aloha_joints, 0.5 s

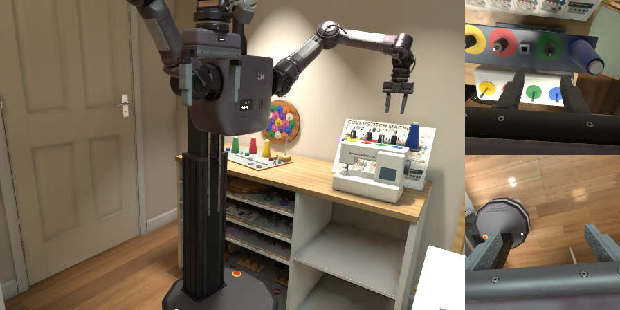R joints -2 143 5 96 -84 53 103, 399 -434 1200, 0 0 -100, 0 -100 0, 110. L joints -19 136 -10 73 -70 51 4, 420 600 1111, 0 1 -100, 99 15 0, 47. Torso joints 716. Base. Camera 866 -859 1251, -67 70 -25, 72 70 3
[-0.331, 2.375, -0.171, 1.268, -1.229, 0.886, 0.078, 0.43, -0.030, 2.501, 0.090, 1.680, -1.462, 0.927, 1.795, 1.00, 0.716, 0.000, 0.000, 0.000]

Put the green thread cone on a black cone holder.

[-0.331, 2.374, -0.172, 1.267, -1.228, 0.886, 0.078, 0.43, -0.030, 2.502, 0.090, 1.680, -1.462, 0.927, 1.796, 1.00, 0.716, -0.003, -0.012, 0.245]
